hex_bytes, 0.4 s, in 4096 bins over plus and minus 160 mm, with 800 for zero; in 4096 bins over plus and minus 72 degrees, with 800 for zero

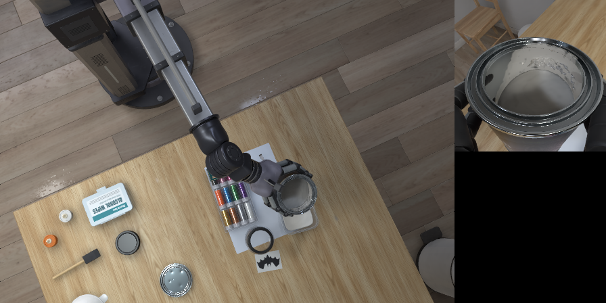R 168 1239 78, 76 60 -26, -44 18 -88, 94, tips 18 -52 147, 18 58 148, -18 60 147, -18 -54 147. Camera 2164, -1 99 15, 100 1 0

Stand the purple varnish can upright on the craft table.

97E94867E7BC9227315F280080080080080E8008008008008008027F4
